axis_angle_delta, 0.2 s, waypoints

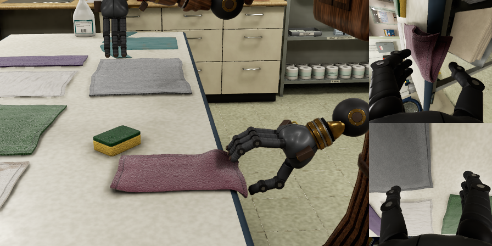R 699 -237 154, 0 0 -100, 0 100 0, 126, tips 0 -75 145, 23 74 147, 0 74 147, -23 74 147. L 418 296 8, 88 -3 -47, -47 1 -89, 78, tips 0 49 145, 23 -48 147, 0 -47 147, -23 -47 147. Camera 606 1095 433, -7 -93 -37, -100 8 -1

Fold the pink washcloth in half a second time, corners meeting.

right position: 0.0 0.0 0.0
left position: 0.0 0.0 -0.2; gripper: 7.9; thumb: 0.0 0.0 0.0; index: 0.0 0.0 0.0; middle: 0.0 -0.1 0.0; ring: 0.0 0.0 -0.1
